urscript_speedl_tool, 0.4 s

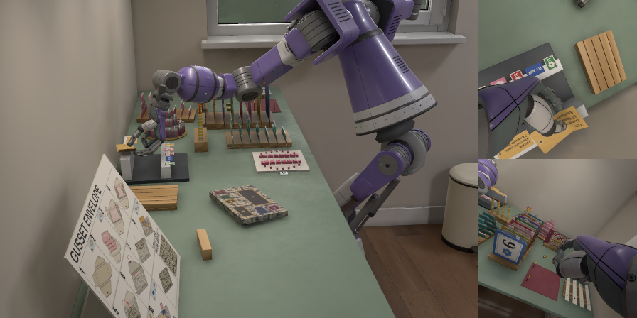R 242 448 2364, -10 99 -10, -99 -10 1, 0, tips 33 78 94, 29 110 121, 5 40 64, -10 38 59. L -317 637 1680, -79 48 -37, -54 -84 6, 16, tips 15 -32 125, 24 -62 126, 6 -62 126, -10 -40 66. Base. Camera 730, 0 37 93, 100 1 0

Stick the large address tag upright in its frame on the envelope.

speedl(in_tool([0.000, 0.000, 0.000, 0.00, 0.00, 0.00]), a=5) # right
rq_move(255) # right
set_thumb([0.000, 0.000, 0.000]) # right
set_index([0.000, 0.000, 0.000]) # right
set_middle([0.000, 0.000, 0.000]) # right
set_ring([0.000, 0.000, 0.000]) # right
speedl(in_tool([-0.005, 0.001, 0.000, 0.00, 0.00, 0.00]), a=5) # left
rq_move(215) # left
set_thumb([0.000, 0.000, 0.000]) # left
set_index([0.000, 0.000, 0.000]) # left
set_middle([0.000, 0.000, 0.000]) # left
set_ring([0.000, 0.000, 0.000]) # left
set_base([0.000, 0.000, 0.000])
